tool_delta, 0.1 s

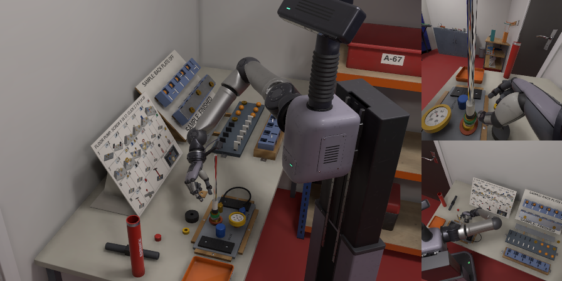R -15 1009 1276, 47 78 -41, -64 -2 -77, 20, tips 13 17 104, 13 62 106, 5 37 62, -8 34 55. Base. Camera 1126, 0 53 85, 100 0 0

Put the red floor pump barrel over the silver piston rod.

R495510486498503501499t500499500i500500500m500500500r500500499 B500500500
